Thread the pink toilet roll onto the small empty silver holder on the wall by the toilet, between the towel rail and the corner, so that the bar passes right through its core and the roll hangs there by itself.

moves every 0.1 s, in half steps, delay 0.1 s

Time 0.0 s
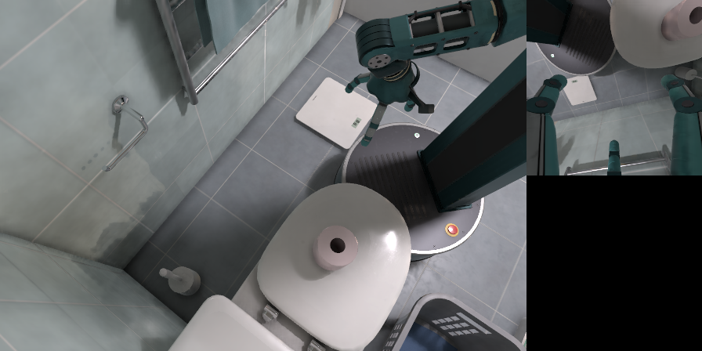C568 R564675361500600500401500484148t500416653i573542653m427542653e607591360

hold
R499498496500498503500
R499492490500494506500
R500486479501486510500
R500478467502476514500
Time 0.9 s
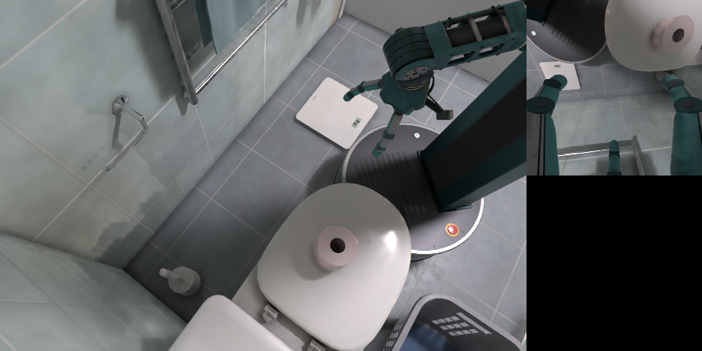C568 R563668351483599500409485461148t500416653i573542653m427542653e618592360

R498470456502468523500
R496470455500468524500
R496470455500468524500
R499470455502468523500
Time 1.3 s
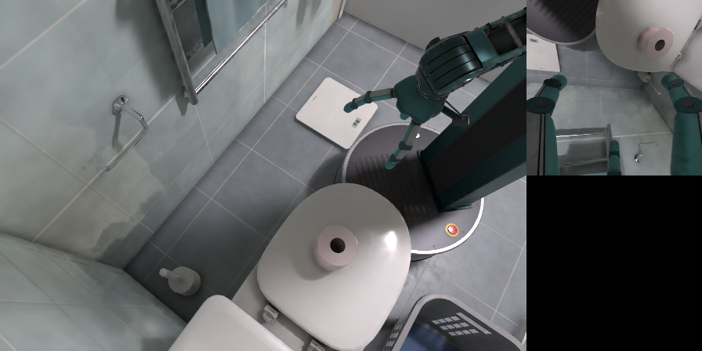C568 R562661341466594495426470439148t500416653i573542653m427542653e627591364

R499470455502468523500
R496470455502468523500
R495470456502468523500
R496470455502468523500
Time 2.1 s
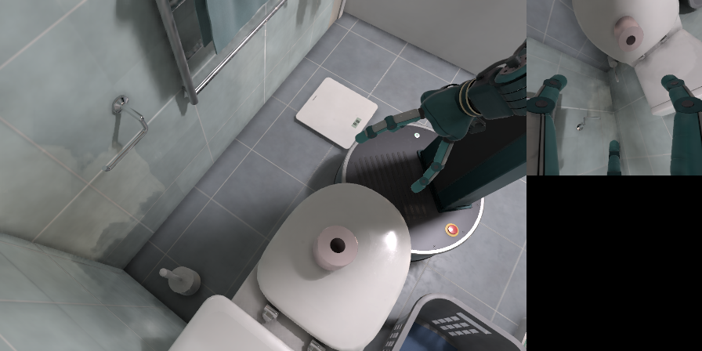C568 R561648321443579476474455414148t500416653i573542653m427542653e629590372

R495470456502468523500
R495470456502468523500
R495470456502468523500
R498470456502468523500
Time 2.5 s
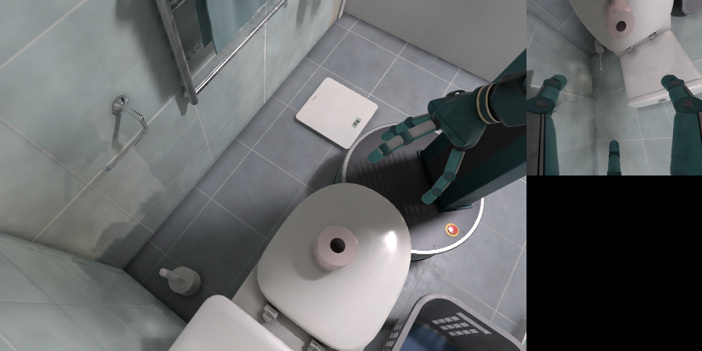C568 R560642313439571465498455411148t500416653i573542653m427542653e628590374

R496472457502470523500
R498472459502470523500
R496476466501476518500
R498484477501482513500
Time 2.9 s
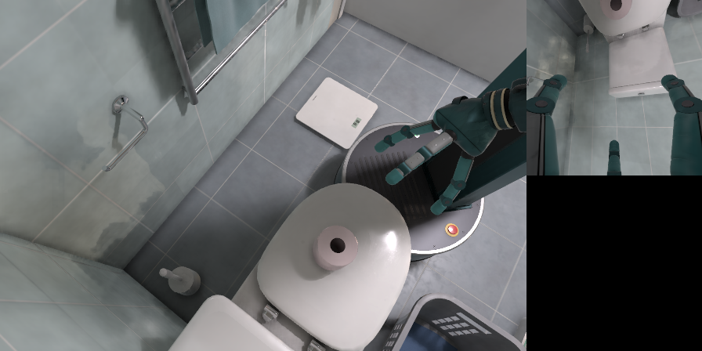C568 R559636304437561453525458413148t500416653i573542653m427542653e627590376

R499492487501490507500
R500498494500496503500
hold
R499500501
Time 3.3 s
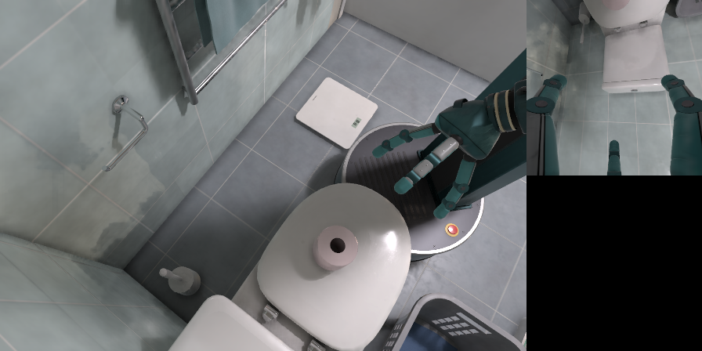C568 R559635301437559449532460414148t500416653i573542653m427542653e626590376

hold
R500502500
R500508500e500508500
R500516500e500516500
R500524500e501526501
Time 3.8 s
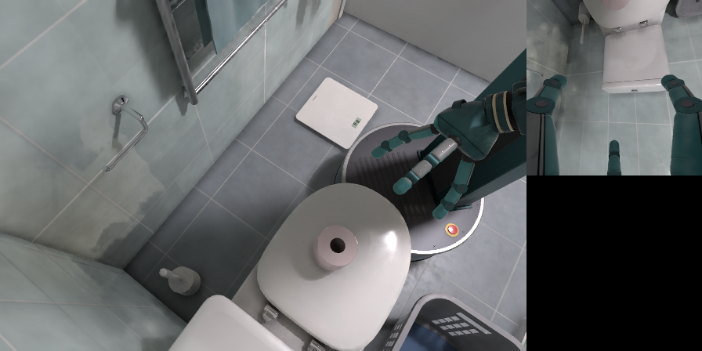C568 R559636301437559449532460414148t500416653i573542653m427542653e626591376

R500530500e501532501
R500538500e500540500
R500544500e500544500
R500552500e500546500
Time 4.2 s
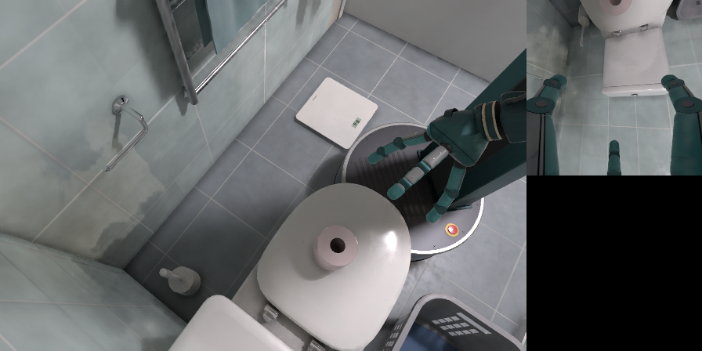C568 R559644301437559449532460414148t500416653i573542653m427542653e626599376

R500556500e500544500
R500550500e500544500
R500546500e500544500
R500544500e500544500
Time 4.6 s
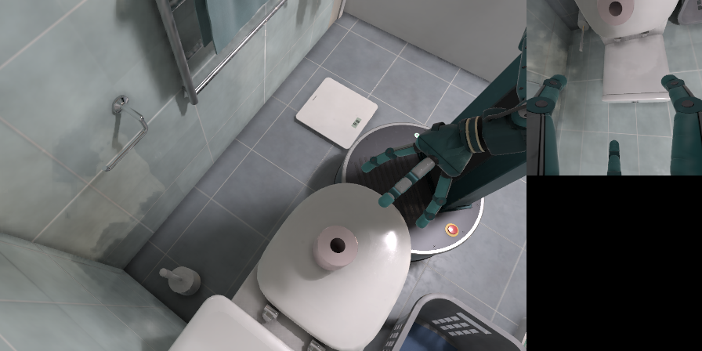C568 R559655301437559449532460414148t500416653i573542653m427542653e626608376

R500542500e500544500
R500540500e500544500
R500542500e500544500
R500544500e500544500
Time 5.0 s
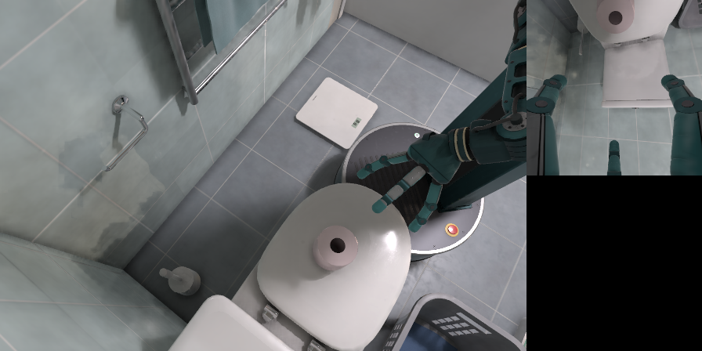C568 R559662301437559449532460414148t500416653i573542653m427542653e626615376

R500544500e500544500
R500542500e500544500
R500544500e500544500
R500544500e500544500
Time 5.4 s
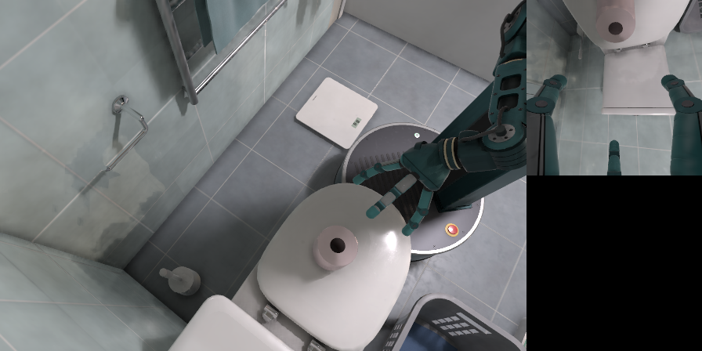C568 R559671301437559449532460414148t500416653i573542653m427542653e626624376

R500544500e500544500
R500544500e500544500
R500542500e501544501
R500544500e500544500
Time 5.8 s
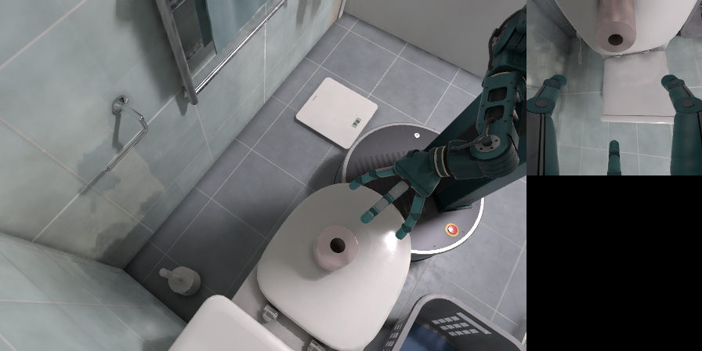C568 R559682301437559449532460414148t500416653i573542653m427542653e626636376

R500542500e500544500
R500544500e500544500
R500544500e500544500
R500546500e500544500
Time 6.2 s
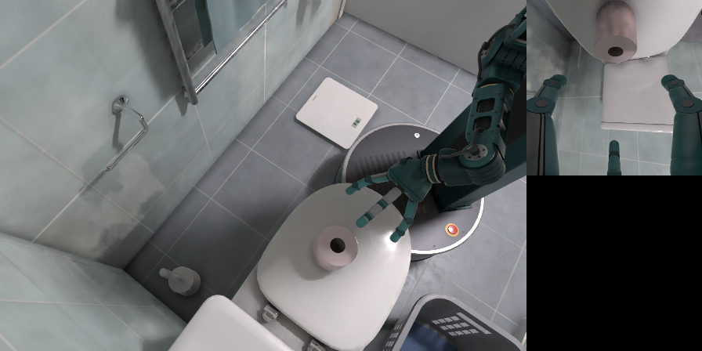C568 R559691301437559449532460414148t500416653i573542653m427542653e626645376

R500544500e500544500
R500542500e500544500
R500542500e500544500
R500544500e501544501
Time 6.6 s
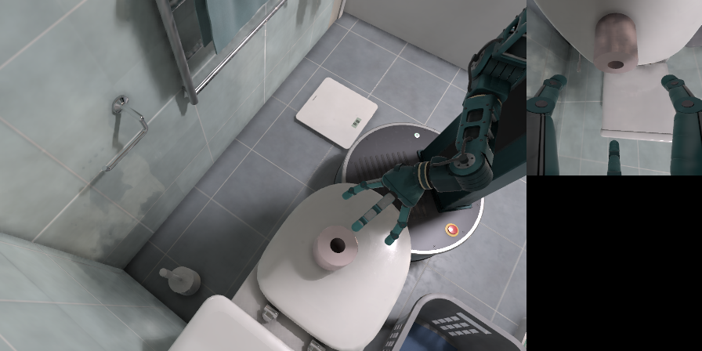C568 R559699301437559449532460414148t500416653i573542653m427542653e626652376

R500546500e500544500
R500544500e500544500
R500544500e500544500
R500542500e501544501
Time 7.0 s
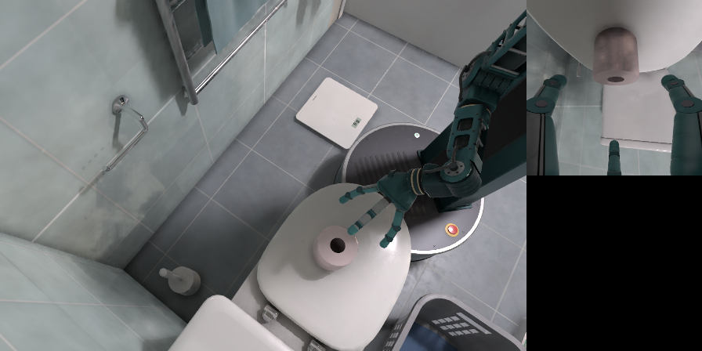C568 R559708301437559449532460414148t500416653i573542653m427542653e626661376

R500538500e501544501
R500530500e501542501
R500522500e501532501
R500514500e501518501
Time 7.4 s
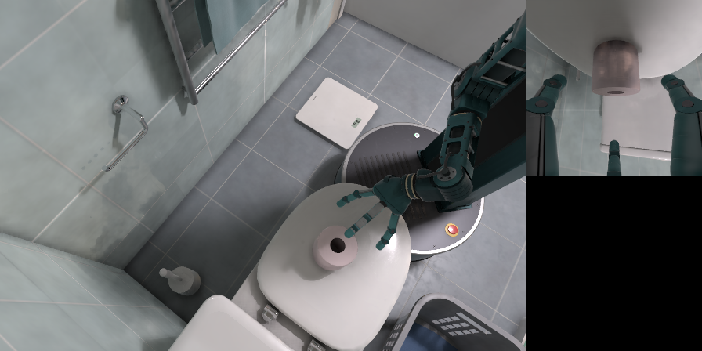C568 R559716301437559449532460414148t500416653i573542653m427542653e626671376

hold
hold
hold
R495508494
R488514490499500501500
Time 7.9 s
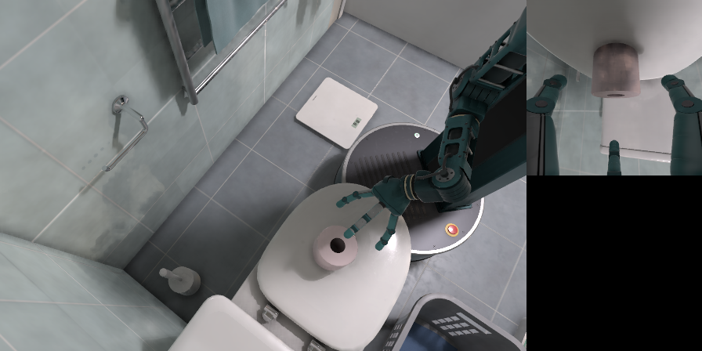C568 R558717301437559449532460414148t500416653i573542653m427542653e626672376

R475524479497500503500
R466532469497500506500
R459538464495500507500
R461540463494500505500
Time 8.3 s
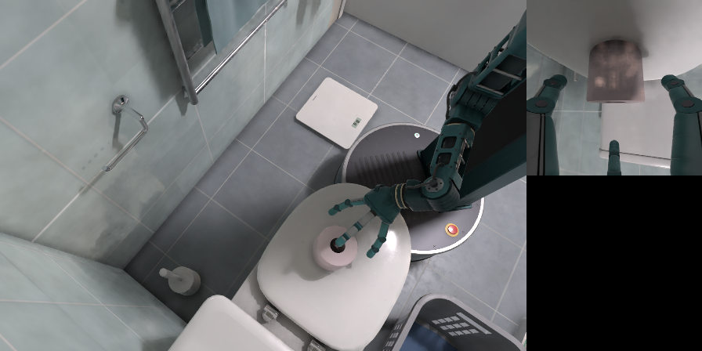C568 R553722296436556448533459415148t500416653i573542653m427542653e625673371

R466536469
R471528475499500501500
R480518483
R489510491
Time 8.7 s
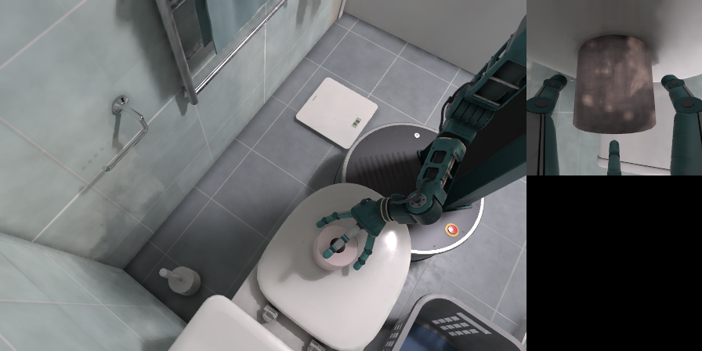C568 R546729290434553446534458416148t500416653i573542653m427542653e621674363

R497504497500500500500
hold
hold
Rt500505500i495497500m505497500
Rt500511500i491495500m509495500
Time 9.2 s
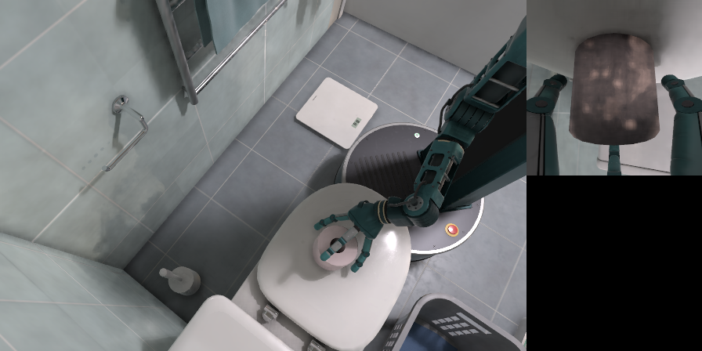C568 R545729289434553446534457416148t500416653i573542653m427542653e620674361

Rt500512500i490494500m510494500
Rt500509500i491495500m509495500
Rt500506500i491495500m509495500
Rt500505500i491495500m509495500
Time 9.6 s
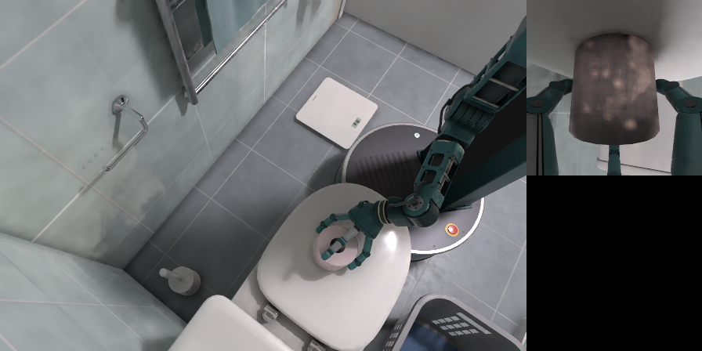C568 R545729289434553446534457416124t500429653i561535653m439535653e620674361

Rt500505500i491495500m509495500
Rt500506500i502501500m509495500
Rt500495500m510494500
Rm510494500
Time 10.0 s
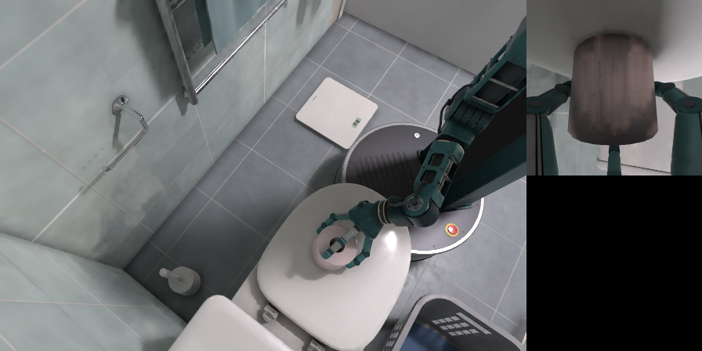C568 R545730289434553446534457416110t500433653i558533653m451528653e620674361

Rm510494500
Rt500504500i499500500m501500500
Rt500512500i492495500m504498499
Rt500508500i499499500m502499500
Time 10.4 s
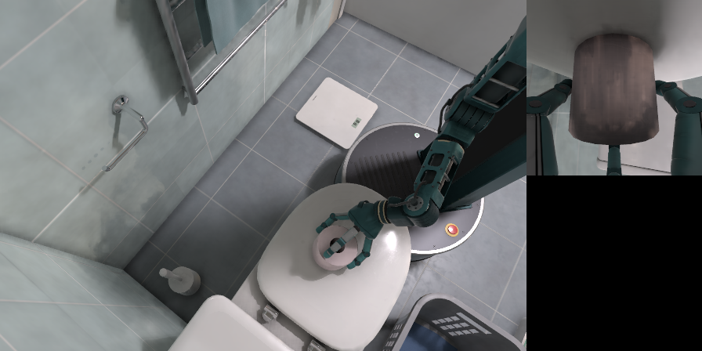C568 R545729289434553446534457416107t500430653i558534653m458524653e620674361

Rt500506500i501501500m504497500
Rt500503500i498499500m501499500
Rt500507500i491495501m506496499
Rt500511500i483491500m511494497
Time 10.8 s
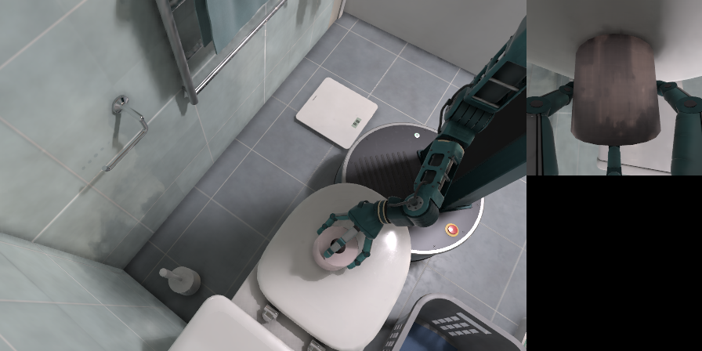C568 R545730289435553446534457416100t500436653i558533653m462522652e620674361

Rt500513500i481490500m513492497
hold
Rt500517499i481489499m508495498
hold
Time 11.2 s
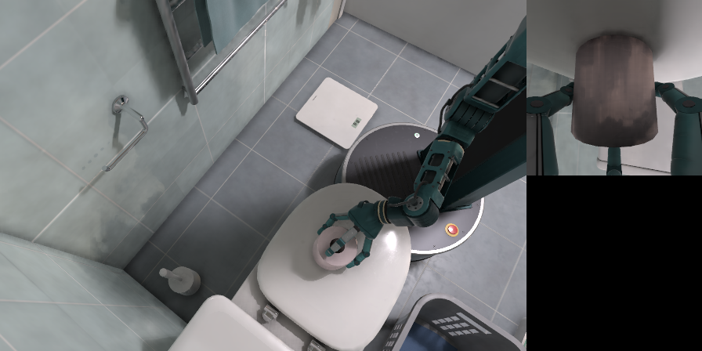C568 R545730289434553446534457416090t500438653i555532653m470518651e620674361

hold
hold
R500494500499502499500
R499488501496504493500
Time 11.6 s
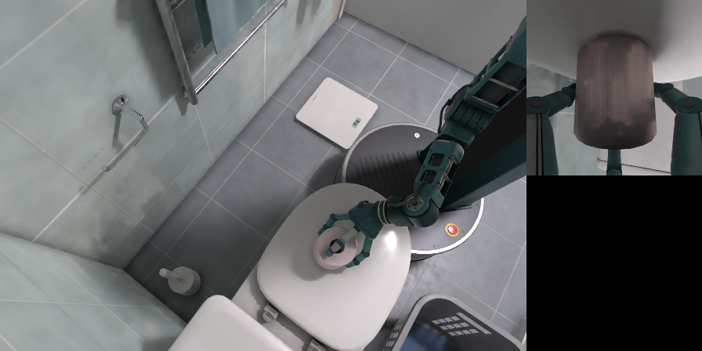C568 R545729289434553446534457416087t500440652i553531652m470518651e620674361

R497480503492508485500
R493476504490510480500
R493478504487514474500
R493482504484514471500
